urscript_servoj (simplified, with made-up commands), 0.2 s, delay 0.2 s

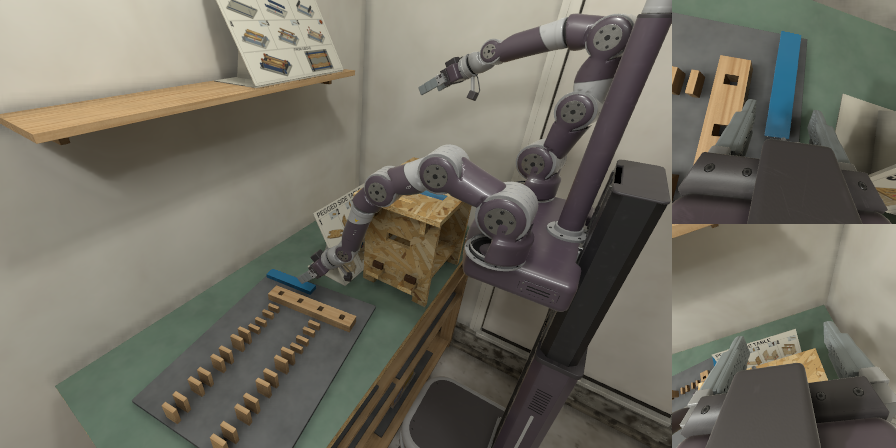R joints 12 -19 1 125 6 15 -7, 446 -262 1466, 83 -14 -53, -17 -99 0, 94. L joints 1 68 39 55 9 -27 -3, 620 212 893, 70 8 -71, 13 -99 1, 66. Torso joints 898. Base. Camera -32 914 1678, 51 -68 -52, -80 -60 0
right: servoj([0.2027, -0.3274, 0.0202, 2.1791, 0.1058, 0.2619, -0.1160])
right: rq_move(1)
left: servoj([0.0114, 1.1851, 0.6885, 0.9579, 0.1639, -0.4705, -0.0574])
left: rq_move(75)
set_torso([0.898])
set_base([0.000, 0.000, 0.0000])

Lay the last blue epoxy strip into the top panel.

right: servoj([0.2026, -0.3262, 0.0204, 2.1784, 0.1045, 0.2614, -0.1153])
left: servoj([0.0156, 1.4473, 0.4969, 0.7367, 0.2465, -0.3223, -0.1427])
set_base([0.000, 0.000, -0.0001])
